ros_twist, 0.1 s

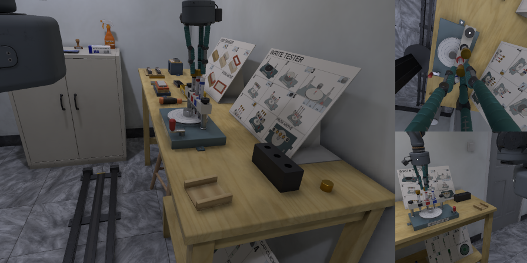R 636 32 201, 0 -8 -100, 93 36 -3, 25. Base. Camera -30 -422 348, 76 50 -42, 58 -82 6

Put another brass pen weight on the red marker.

twist: {linear: {x: 0.005, y: -0.016, z: -0.006}, angular: {x: 0.00, y: 0.00, z: 0.00}}
gripper: {position: 0.019}
cmd_vel: {linear: {x: 0.000, y: 0.000}, angular: {z: 0.00}}
